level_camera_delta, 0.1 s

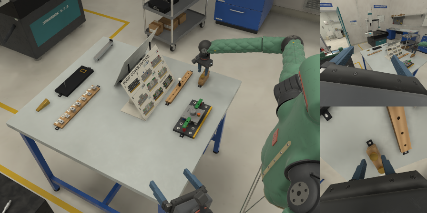R 252 1386 1576, 0 100 0, -72 0 69, 44. L 9 798 443, -53 7 85, 82 30 49, 110. Base. Camera 1491, -2 74 67, 100 3 0

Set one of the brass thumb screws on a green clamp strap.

R500502499500500500500 L501500500500500500500 B500500500
